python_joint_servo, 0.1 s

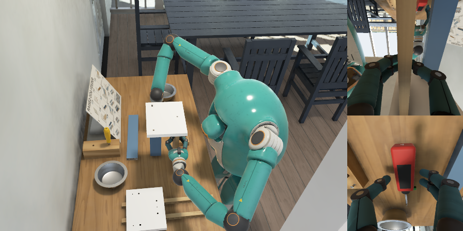R joints 93 82 -116 123 -106 60 -106, 335 -361 46, -4 -17 -98, 98 -18 0, 62, tips 0 -40 146, 12 38 147, -12 39 147. L joints 53 57 -64 117 -19 31 -13, 312 -37 232, -19 -98 -2, 98 -19 3, 11, tips 0 14 145, 12 -14 146, -12 -13 146. Torso joints 474. Base. Camera 619 884 1283, -22 -70 -68, -96 27 4
right.servo_j([1.626, 1.427, -2.022, 2.140, -1.849, 1.040, -1.852])
right.gripper.move(0.062)
right.move_thumb(0.000, -0.040, 0.146)
right.move_index(0.012, 0.038, 0.147)
right.move_middle(-0.012, 0.039, 0.147)
left.servo_j([0.929, 0.987, -1.115, 2.048, -0.339, 0.547, -0.228])
left.gripper.move(0.011)
left.move_thumb(0.000, 0.014, 0.145)
left.move_index(0.012, -0.014, 0.146)
left.move_middle(-0.012, -0.013, 0.146)
torso.move(0.474)
base.move(0.000, 0.000, 0.000)

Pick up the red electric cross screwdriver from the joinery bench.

right.servo_j([1.588, 1.407, -2.026, 2.113, -1.876, 1.009, -1.847])
right.move_index(0.012, 0.039, 0.147)
left.servo_j([0.929, 0.988, -1.115, 2.049, -0.340, 0.547, -0.229])
left.gripper.move(0.000)
left.move_thumb(0.000, -0.022, 0.121)
left.move_index(0.012, 0.016, 0.129)
left.move_middle(-0.012, 0.014, 0.132)
